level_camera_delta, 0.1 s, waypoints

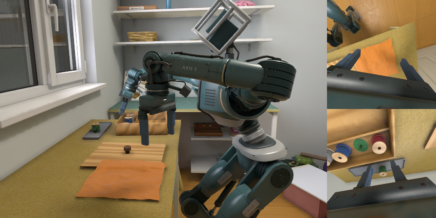R -226 290 1377, -38 93 0, 0 0 -100, 49. L -18 228 739, 0 100 0, -60 0 -80, 110. Base. Camera 410, 0 20 98, 100 2 0

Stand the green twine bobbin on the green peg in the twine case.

R410500510500501500500 L500500501502499499500 B500500500
